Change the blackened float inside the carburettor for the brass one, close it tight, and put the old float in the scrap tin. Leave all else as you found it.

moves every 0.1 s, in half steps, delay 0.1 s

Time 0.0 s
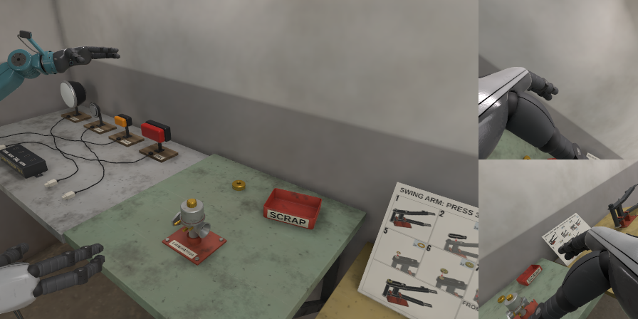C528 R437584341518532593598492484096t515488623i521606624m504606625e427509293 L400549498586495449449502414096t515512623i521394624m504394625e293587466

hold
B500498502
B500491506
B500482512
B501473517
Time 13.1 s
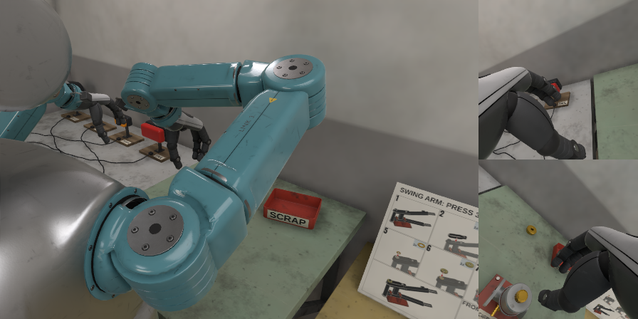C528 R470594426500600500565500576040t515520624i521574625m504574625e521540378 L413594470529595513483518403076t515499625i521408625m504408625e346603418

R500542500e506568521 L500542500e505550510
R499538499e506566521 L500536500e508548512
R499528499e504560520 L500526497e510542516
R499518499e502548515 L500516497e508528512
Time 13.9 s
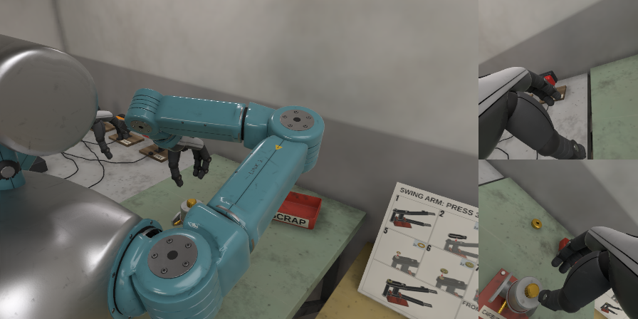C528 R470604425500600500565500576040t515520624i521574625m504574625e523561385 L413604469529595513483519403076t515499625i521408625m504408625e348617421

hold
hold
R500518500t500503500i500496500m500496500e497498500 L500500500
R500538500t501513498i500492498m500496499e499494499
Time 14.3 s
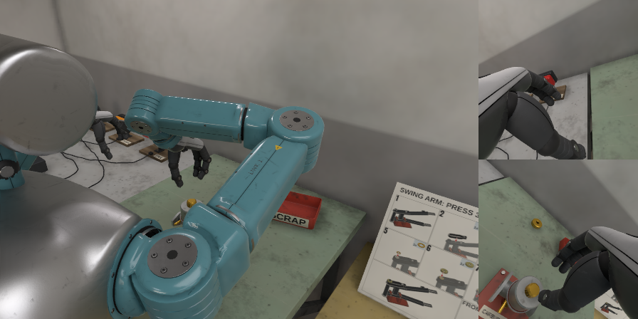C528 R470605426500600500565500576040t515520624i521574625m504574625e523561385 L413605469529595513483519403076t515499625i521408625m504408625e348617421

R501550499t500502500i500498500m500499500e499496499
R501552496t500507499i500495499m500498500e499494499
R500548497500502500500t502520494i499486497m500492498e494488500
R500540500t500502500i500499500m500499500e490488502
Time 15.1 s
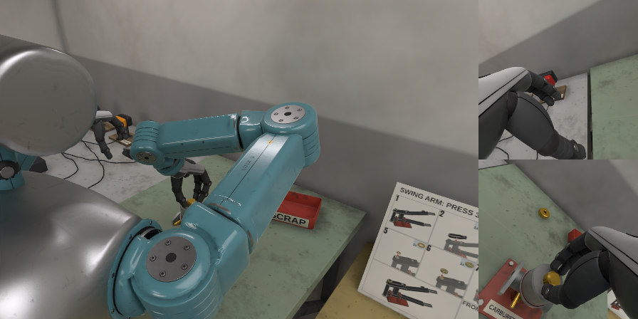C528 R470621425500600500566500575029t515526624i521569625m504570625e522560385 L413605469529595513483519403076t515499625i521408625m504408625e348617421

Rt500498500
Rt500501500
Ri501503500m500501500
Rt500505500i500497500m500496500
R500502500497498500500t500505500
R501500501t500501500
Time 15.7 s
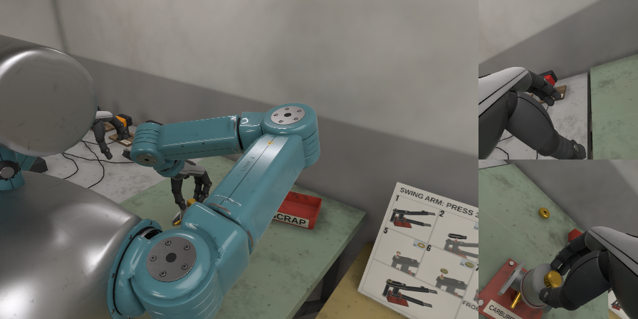C528 R470621425500600501566499575032t515523624i521569625m504570625e522560385 L413605469529595513483518403076t515499625i521408625m504408625e348617421

Ri500496500m500496500
Ri500496500m500496500 L500500500
R500502500500498500500i500496500m500496500
Ri500496500m500495500
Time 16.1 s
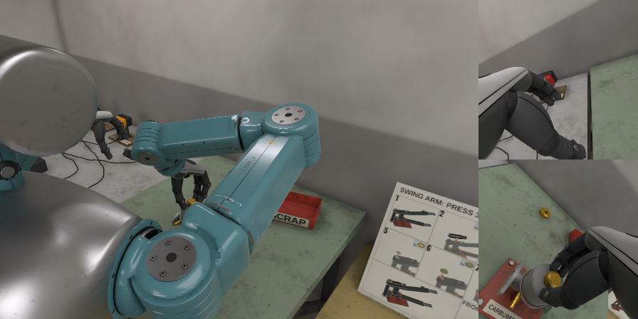C528 R470621425500600500565500576026t515524625i521565625m504564625e523560385 L413605469529595513483518403076t515499625i521408625m504408625e348617421

R500502500500496500500i500496500m500495500
R499502499500488500500i500496500m500501500
R499502499500474500500t500502500i500499500m500499500
R500502497500448500500t501510498i500496498m500497498
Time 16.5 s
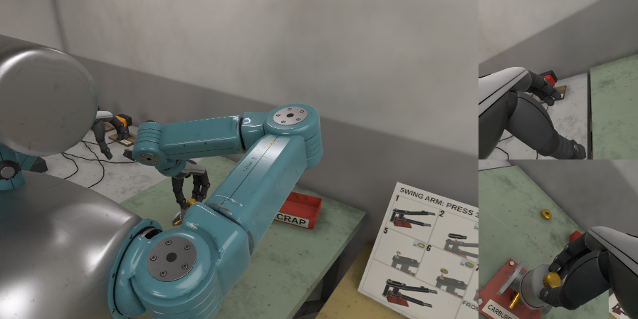C528 R471621425500600500562500579023t515524624i521562625m504561626e524560384 L413605469529595513483518403076t515499625i521408625m504408625e348617421

R500502497499416501500t501518496i500490497m500493498e568506448
R500502497499396501500t502522493i500486495m500492497
R498502496500388500500t501519494
R500502497500392500500t499519494i499485495m501492497e560522438
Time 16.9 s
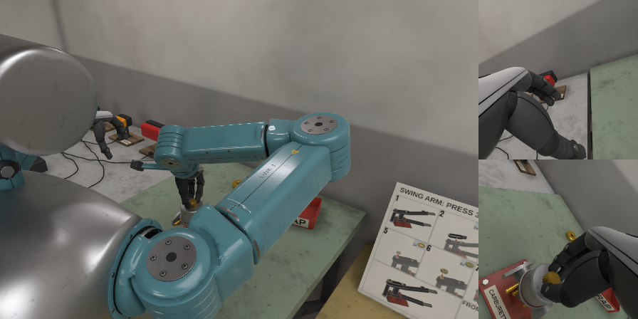C528 R471621425500600499513501599015t517530624i522561625m504560625e535561375 L413605469529595513483519403076t515499625i521408625m504408625e348617421

R501502499499402501500e540508452
R503502497499410501500t499518494
R503502497501414501500
R503502500501416501500e501516501
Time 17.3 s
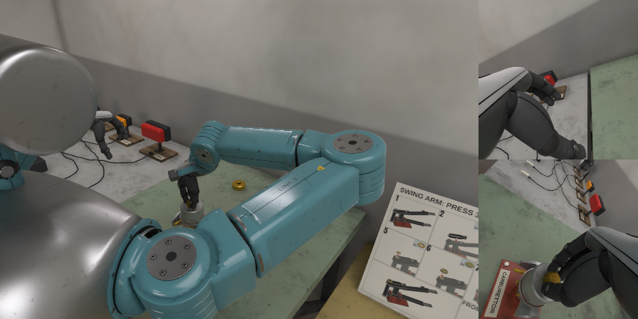C528 R470621425501600499445501583015t517531624i522560625m504560625e544564365 L413605469529595513483519403076t515499625i521408625m504408625e348617421

R503502500499416501500
R504502501499410499500
R504502501500404500500
R504502501499396501500e455532559
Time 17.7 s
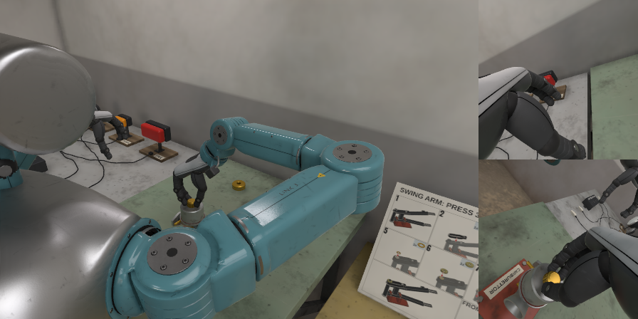C528 R471621425501600500407501535015t517531624i522561625m504560625e543569367 L413605469529595513483519403076t515499625i521408625m504408625e348617421

R503502503499390501500
R503502503499386499500
R503500503500386500500e415504569
R502500504500388500500
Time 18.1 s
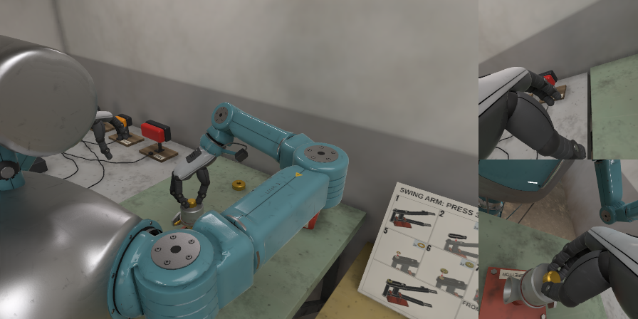C528 R471621425500600500408500460015t517531623i522561625m504560625e532575380 L413605469529595513483519403076t515499625i521408625m504408625e348617421

R502502504500392497500
R502500504500428497500
R502500504499470499500
hold
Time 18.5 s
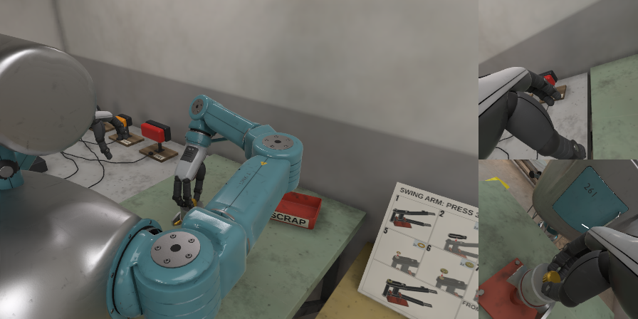C528 R471621425500600500456500410015t517531623i522561626m504560626e517575391 L413605469529595513483519403076t515499625i521408625m504408625e348617421

Rt499517495i498484494m501490496
R500500503501500499500
hold
hold
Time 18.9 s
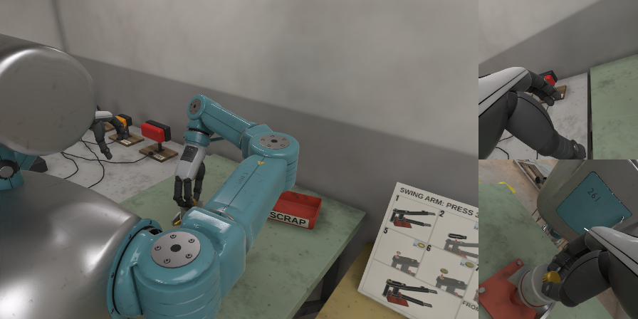C528 R471621425500600499459499409015t516531624i523561625m504560626e516575391 L413605469529595513483519403076t515499625i521408625m504408625e348617421

R500502503500502500500t499510497i498491497m500495498
R501502501500508500500t500501500i500499500m500499500
R501502501500520500500t500499500i500501500m500501500e517494493
R501502501500538500500t500499500i500501500m500502500
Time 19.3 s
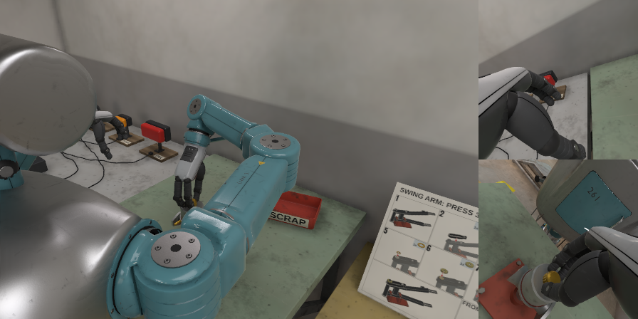C528 R471621425500600500457500410016t516530624i522561626m504561626e516576391 L413605469529595513483519403076t515499625i521408625m504408625e348617421

R501502501501570499500t500498500i500502500m500502500
R500502500501598499500t501498500i500502500m500502500e576500450
R500502500500612500500t500494500i499507500m500508500
R500502500499616501500t500495500i499508499m501508499e583488427
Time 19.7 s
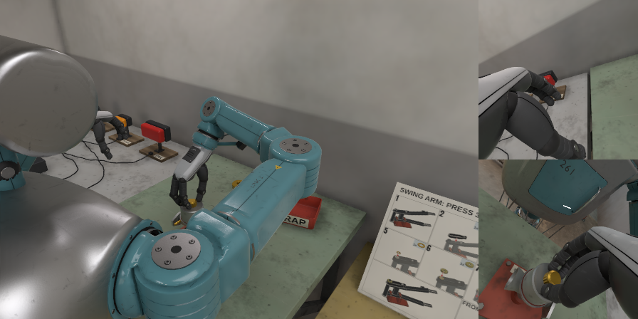C528 R471621425501600501421501439021t516528624i523564626m504563626e527575385 L413605469529595513483519403076t515499625i521408625m504408625e348617421

R499502499499616501500t499498500i498508499m501508499
R499500499501614501500
R496500499501602501500i498504500e539452444
R497500500500590503500m500499500
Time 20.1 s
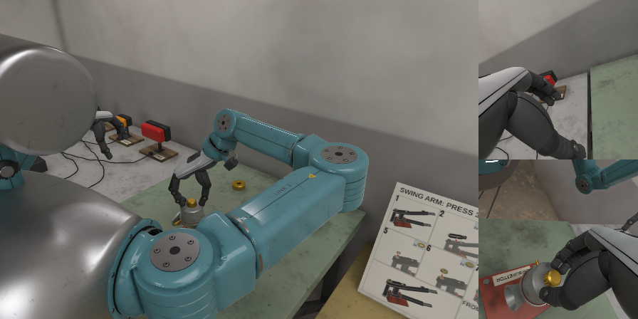C528 R471621425502600500401502517033t516524624i521571625m505572625e542571370 L413605469529595513483518403076t515499625i521408625m504408625e348617421

R497500500501584501500i499501500m499497500
R499500499500580500500i500500501m499497501
R499500499500576500500t500504499i501500500m500501500e484446497
R499500501500578500500t500508499i501497500m500500499
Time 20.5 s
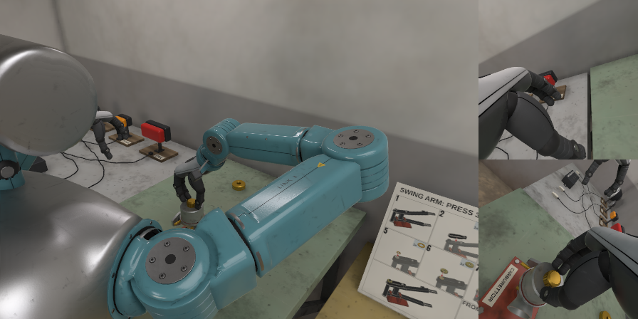C528 R471621424501600500430501571032t515524624i520573625m504570625e544560364 L413605469529595513483518403076t515499625i521408625m504408625e348617421

R499500501501586501500t500509498i501496499m500499499
R500500503501594501500t500507499i500496500
R499500504501602501500t501506499i500496500m500497500e440472553
R496500504500610500500t500492501i500500501m500500501
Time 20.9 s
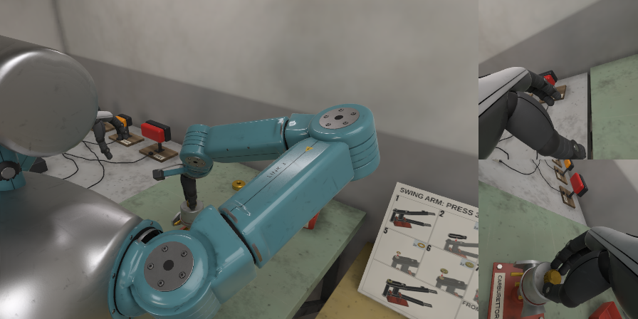C528 R471621424500600499483501599023t515531623i521569624m504570624e538553368 L413605469529595513483518403076t515499625i521408625m504408625e349618421

R496500504501616499500t501491501i500502501
R499500504501616499500t501491502e402488566
R500500503499616499500t500496501
R500500500499616499500t500501500
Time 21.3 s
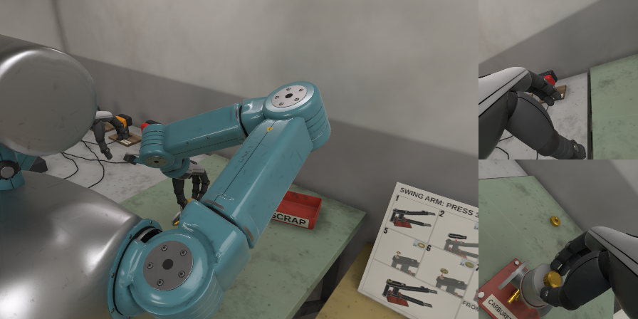C528 R470621425500600500560500580031t515523624i521569625m504569625e521549382 L413605469529595513483518403076t515499625i521408625m504408625e348617421

R499502499499616499500e423510539
R500502500499614499500e426496526
R500500500499614499500e427486516
R501500499500612500500e434486511
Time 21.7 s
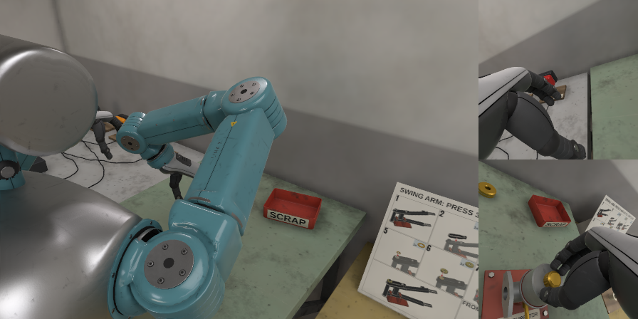C528 R471621426500600500600500509030t515524624i521569625m504570625e504550390 L413605469529595513483518403076t515499625i521408625m504408625e348617421

R500500500500578500500e459490504
R500500503500532500500
hold
hold
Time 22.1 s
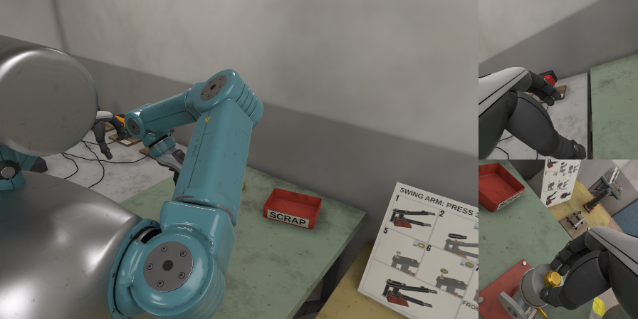C528 R471621426500600500589500455030t515524624i521569625m504570625e495548391 L413605469529595513483518403076t515499625i521408625m504408625e348618421

hold
R499500499t500504500i500495500m500496500
R499500499501498501500t500505500m500495500
Ri500494500
R500500500500498500500t500504500i500494500m500495500
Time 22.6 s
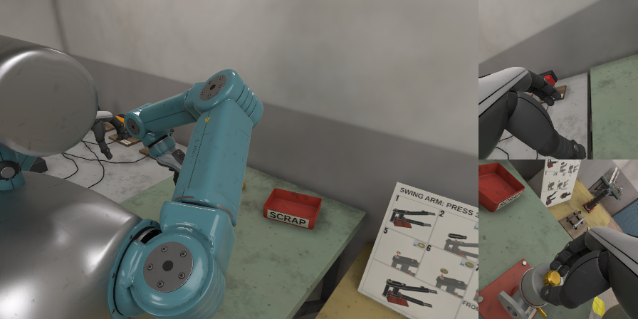C528 R471621425500600500590500456024t515527624i521566626m504567625e495548391 L413605469529595513483518403076t515499625i521408625m504408625e348618421

R500500500500496500500t500504500i500494500m500495500
R500500500500494500500t500504500i500500499m500495500
R500500500500482500500t500503499i500496498m500500499
R499502501500464500500t501510497i500492497m500498498
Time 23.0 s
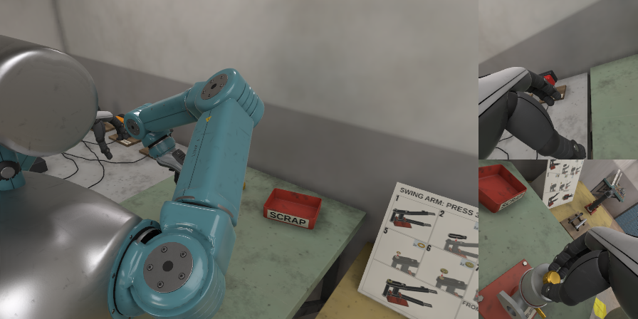C528 R471621425500600500591500458019t515529625i521563626m504563626e496547391 L413605469529595513483518403076t515499625i521408625m504408625e348618421

R499500499500432500500t501516495i499487497m501496498
R499500499500404500500t501516495i499488497m501495498e533472478
R499500499500388500500t500513496i499490497
R499500499500386500500t500515495i499489496e559474467
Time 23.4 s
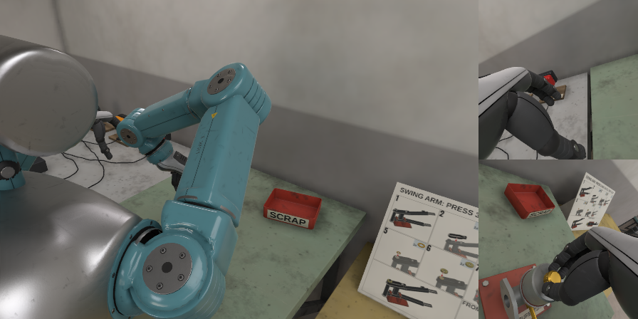C528 R471621426500600500600500503016t516531624i521562626m504563625e500544388 L413605469529595513483518403076t515499625i521408625m504408625e348617421

R500500497500386500500
R500500497500386500500e584488454
R500500497500386500500
R500500497499386501500e597510442
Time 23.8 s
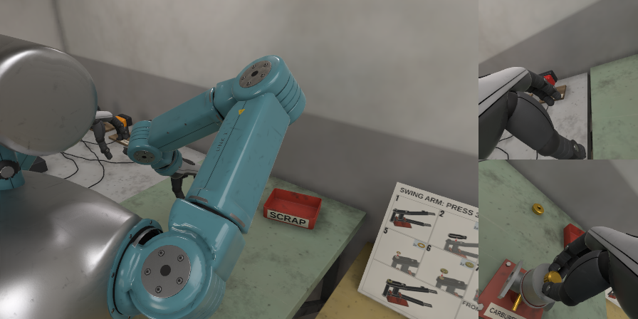C528 R470621425500600500565500576016t516531624i521562625m504563625e514540380 L413605469529595513483518403076t515499625i521408625m504408625e348617421

R503500497499386501500
R503500497500390500500
R504500498500406500500e554512451
R503500500499422501500
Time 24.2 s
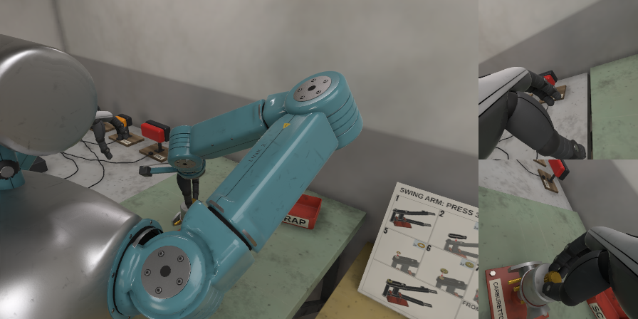C528 R470621425501600500488500599016t515532624i521562625m504563625e533544368 L413605469529595513483518403076t515499625i521408625m504408625e348617421

R503500500499432501500e517498478
R504500501499436501500e523522489
R503500503500436500500e535560499
R503500503500434500500e537582506
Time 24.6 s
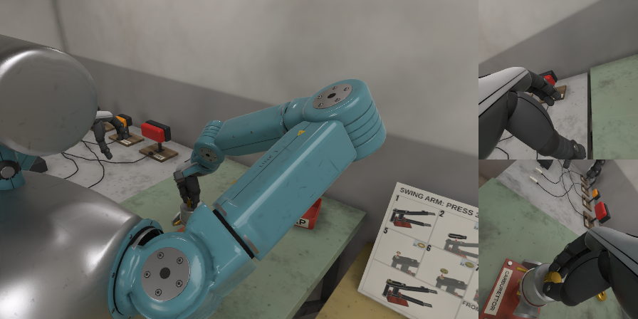C528 R470621424501600500439501580016t515532624i521562625m504563625e538545363 L413605469529595513483519403076t515499625i521408625m504408625e348617421

R503500503500432500500
R503500503499422501500
R503500503499414501500
R503500503500404500500
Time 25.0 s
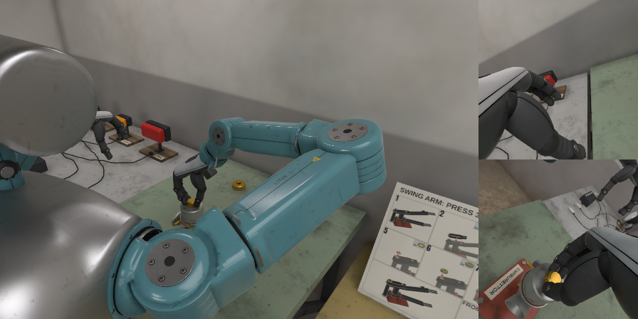C528 R471621424501600500408501540016t516531624i521562625m504563625e542561366 L413605469529595513483519403076t515499625i521408625m504408625e348617421

R503500503500392500500e449538567
R502500504500386500500
R500498503500384500500e418516574
R500498503499384499500
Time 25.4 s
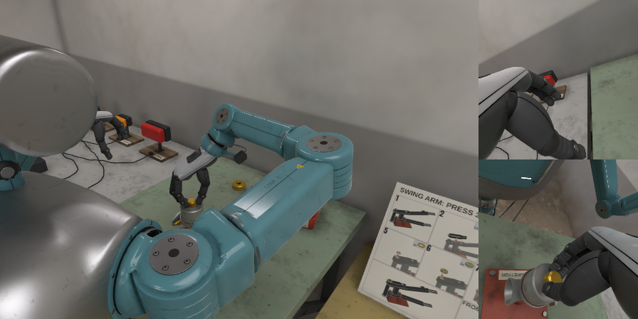C528 R471621424500600501406500467016t516531624i521562625m505563625e534570378 L413605469529595513483518403076t515499625i521408625m504408625e348618421

R499498504499386499500e405504563
R497498503499414499500
R499498501500458497500
hold
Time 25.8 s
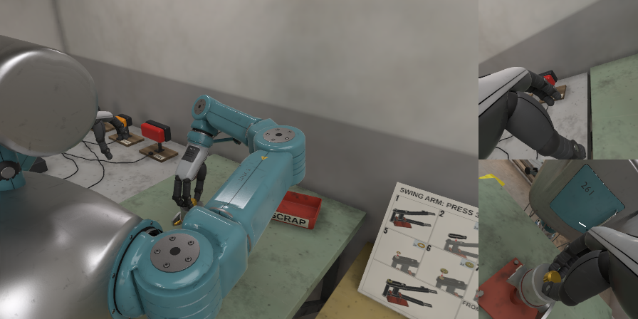C528 R471621425499600500454500411016t516531624i521562625m505563625e517572390 L413605469529595513483518403076t515499625i521408625m504408625e349618421

hold
hold
R499498501500502500500t499510497i500492498m500497499
R499498501500506500500t500503499i500498499m500499499
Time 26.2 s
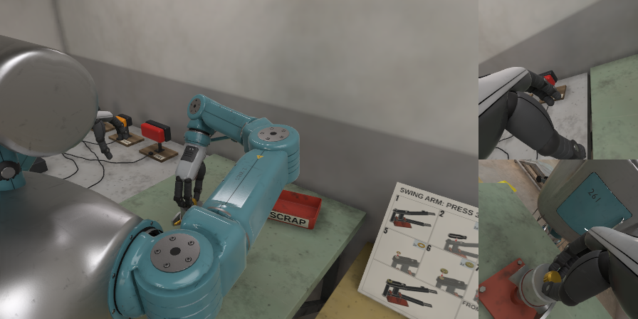C528 R471621425500600500459500409016t516531624i521562625m505563625e516571391 L413605469529595513483518403076t515499625i521408625m504408625e348618421

R497500500499520499500t500499500i500501500m500501500
R499500499499538499500t500499500m500501500e526496486
R499500499500568500500t500498500i499502500m500502500
R501500499500598500500t500498500i500502500m500503500e578490448
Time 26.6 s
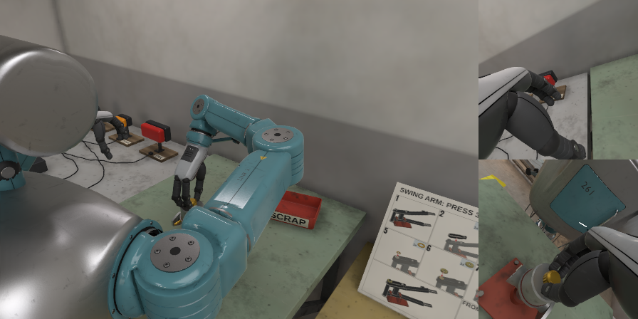C528 R471621425500600500446500416020t516529624i521564626m504564625e519571389 L413605469529595513483518403076t515499625i521408625m504408625e348618421

R501500499500612500500t500496500i500504500m500504500
R501498499500616500500
R499500499500616500500t500498500i500503500e572474425
R499500499500612503500
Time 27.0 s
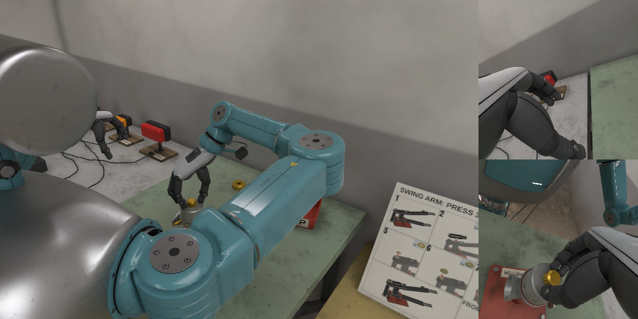C528 R471621425501600500403501476027t516526624i521568626m504568625e535569377 L413605469529595513483518403076t515499625i521408625m504408625e348617421

R499500499500600503500t500499500m500501500e532442443 Le501500501
R499500499501588501500
R499500499500580500500
R499500499501572501500e482428481
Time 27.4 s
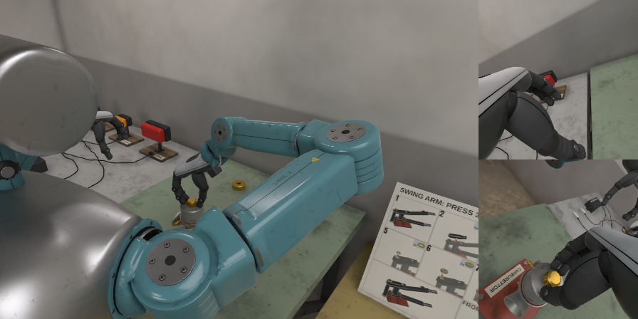C528 R471621425501600500412501547029t516525624i521569626m504569625e542558366 L413605469529595513483518403076t515499625i521408625m504408625e348618421

R499500499499568501500e481446491
R499500499499566501500e490484502
R499500501500574500500e500520516
R500500503500588500500e489530533
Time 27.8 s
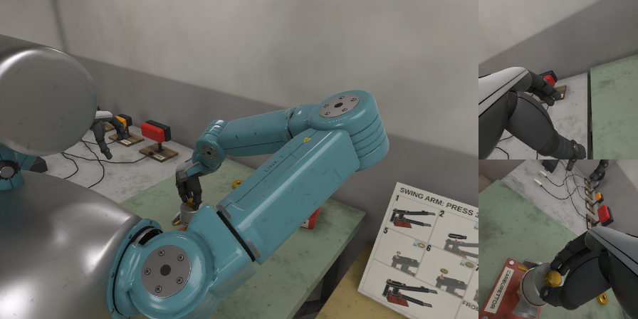C528 R470621424500600499445501584029t516525624i521569626m504569625e539548363 L413605469529595513483519403076t515499625i521408625m504408625e348617421

R499500504501600501500
R499498504503608500500
R497498503501614499500e412476569
R497500503500616500500t499500500
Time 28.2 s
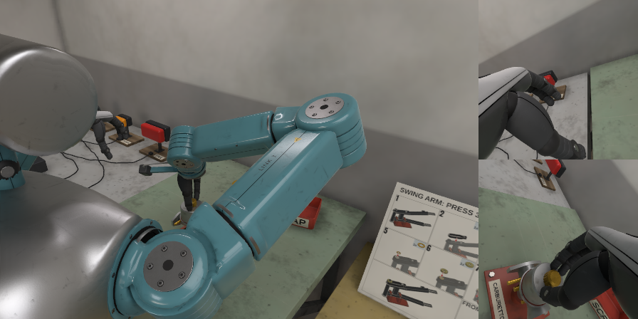C528 R470621425499600500511500599029t516525624i521569626m504569625e533550373 L413605469529595513483518403076t515499625i521408625m504408625e348617421

R500500503499616499500e401480557
R501500501499616499500e401486549
R501500501500616497500
R500500500499616499500
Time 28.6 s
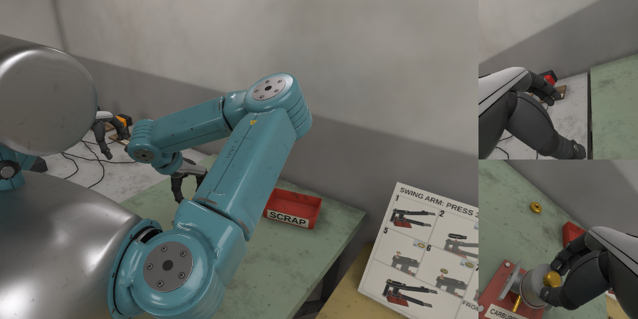C528 R471621425499600500581500558029t515525624i521569626m504569625e513547385 L413605469529595513483518403076t515499625i521408625m504408625e348617421

R500502500497614500500e434510527
R501502499499614499500e431490514
R500498500501596499500e447486506
R499498501500554500500
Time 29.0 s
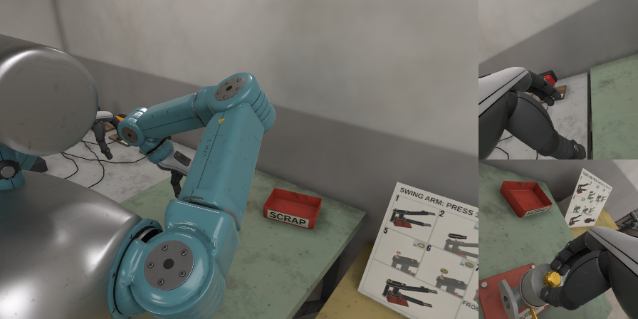C528 R471621425500600500598500478029t515525624i521569626m504569625e499548391 L413605469529595513483518403076t515499625i521408625m504408625e348618421

hold
hold
hold
Rt500501500i500498499m500499500
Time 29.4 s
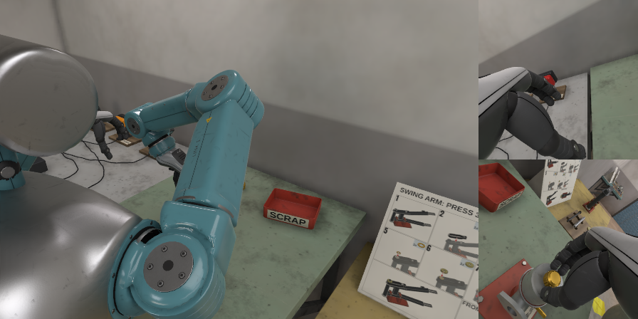C528 R471621425500600500590500456029t515525624i521569626m504569625e496548391 L413605469529595513483518403076t515499625i521408625m504408625e348618421

Rt500504501i500494500m500496501
Rt500504500i500495500m500496500
R500500500501498499500t500505500i500496500m500495500
R500500500501496499500t500505500i500499500m500495500
R500500500500494500500m500495500
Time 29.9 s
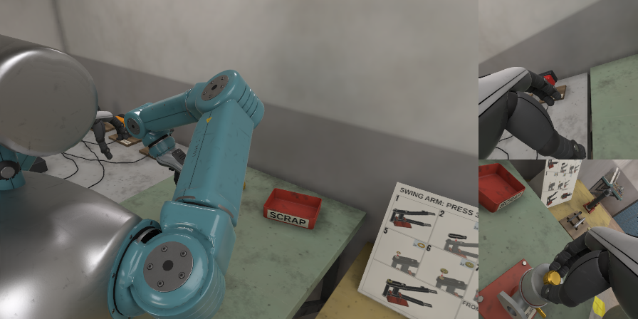C528 R471621425500600500590500456022t515528624i521565626m504565625e496548391 L413605469529595513483518403076t515499625i521408625m504408625e348618421

R500500500500482500500t500501500i500499500m499500500
R500500500500464500500t500506498i500494499m500499499
R499500499500432500500t501513496i500491497m500497498
R499500499500404500500t500512496
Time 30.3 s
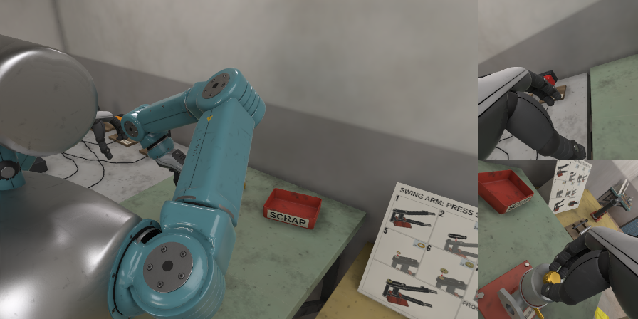C528 R471621425500600500595500469019t515529625i521564626m504564626e497547390 L413605469529595513483518403076t515499625i521408625m504408625e348618421

R499500499500390500500t500512496m500496498e548468470
R500498497500386500500t500513496i499492498m500496498
R500498497500386500500t501515495i499491497m500495498e573480460
R501498499500386500500
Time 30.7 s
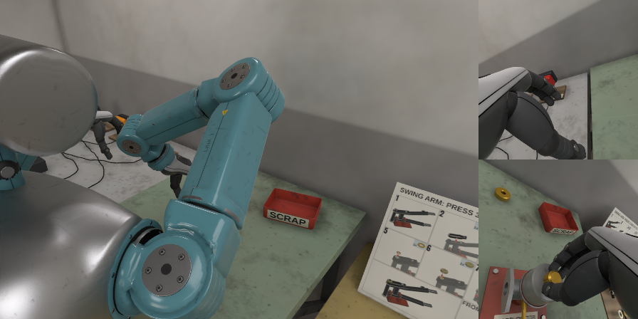C528 R470621425500600500590500543017t516531624i521563625m504563625e506541385 L413605469529595513483518403076t515499625i521408625m504408625e348617421

R501498499500386500500t500516495i500490497m501494498e592500448
R501500499500386500500
R503498497499386501500e597522436
R503498497499388501500
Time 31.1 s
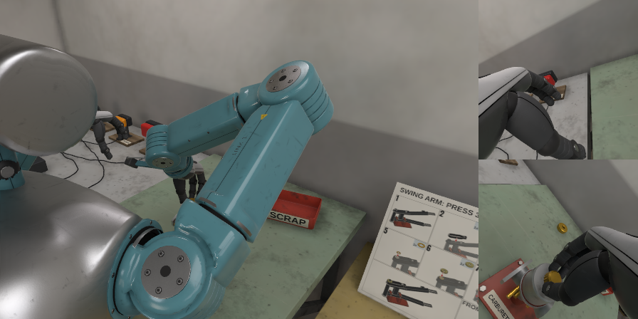C528 R470621425501600500529499596016t516531624i521562625m504563625e524541375 L413605469529595513483518403076t515499625i521408625m504408625e348617421

R503500500500404500500e555512450
R503500500500420500500
R503500500499430501500e519504479
R503500500499434501500e525528490
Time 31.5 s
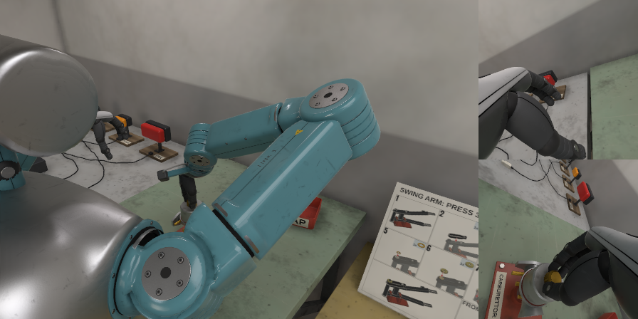C528 R470621424501600500459500591016t515532624i522562625m504563625e536544364 L413605469529595513483518403076t515499625i521408625m504408625e348618421

R501498501501434501500e533560499
R503500503500434500500e533582508
R503500503500430500500
R501500501500420500500
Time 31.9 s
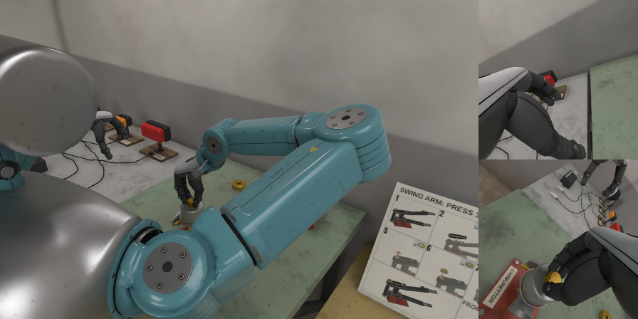C528 R471621424500600500422500562016t515532624i522562625m504563625e542555364 L413605469529595513483518403076t515499625i521408625m504408625e348618421

R501500501500412500500
R503500503500402500500e468542552
R502500504500392500500
R500500503501386499500
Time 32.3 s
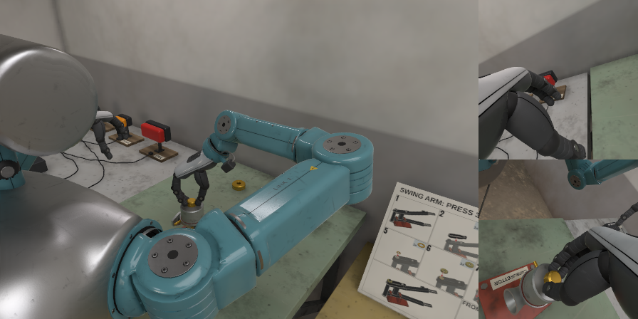C528 R471621424500600500400500505016t515532624i522562625m504563625e540567371 L413605469529595513483518403076t515499625i521408625m504408625e348617421

R500500503501384499500e418516574
R500498503500384497500
R499498504500386497500e404498560
R499498501500418497500
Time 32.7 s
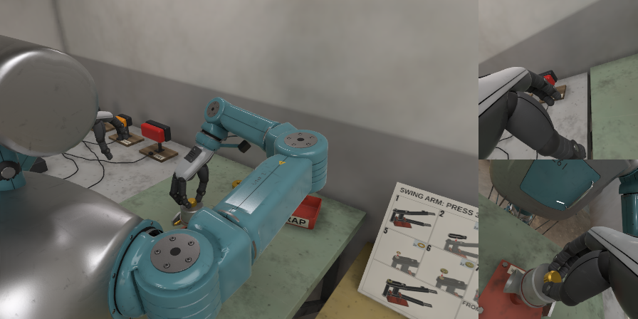C528 R472620425499600501429500430016t515532624i522562625m504563625e525572386 L413605469529595513483518403076t515499625i521408625m504408625e349618421

R497498500500462497500
hold
hold
hold
